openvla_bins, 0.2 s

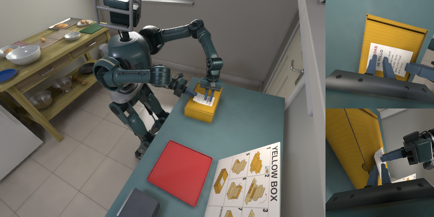R 191 -80 967, 88 47 -11, 20 -56 -80, 10. L 265 -57 942, 0 80 60, -89 -27 36, 19. Base. Camera 755, -7 -68 -73

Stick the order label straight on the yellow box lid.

121 124 130 127 127 129 23 128 128 128 128 128 128 43 128 128 128
